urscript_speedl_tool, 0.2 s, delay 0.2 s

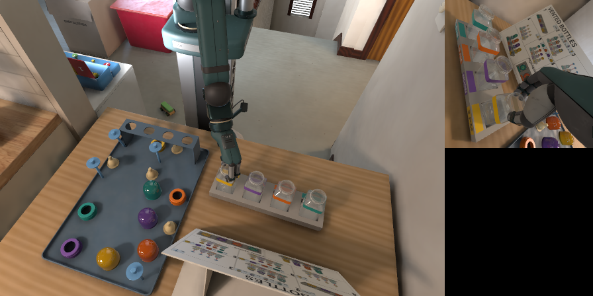R 28 690 437, -8 100 -2, 31 0 -95, 33, tips 10 22 124, 22 70 125, 5 70 124. Base. Camera 812, 1 80 60, 100 -2 0

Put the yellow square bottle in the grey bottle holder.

speedl(in_tool([-0.008, 0.001, -0.064, 0.00, 0.00, 0.00]), a=5)
rq_move(207)
set_thumb([0.000, 0.000, 0.000])
set_index([0.000, 0.000, 0.000])
set_middle([0.000, 0.000, 0.000])
set_base([0.000, 0.000, 0.00])
